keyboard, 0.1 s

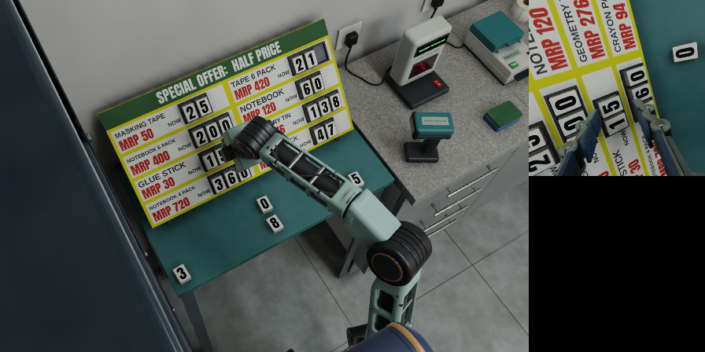R -62 1152 698, -22 89 39, 42 45 -79, 50. Base. Camera 1334, 1 87 48, 100 -2 0

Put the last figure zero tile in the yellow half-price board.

> d16 f20 s10 k4 l2
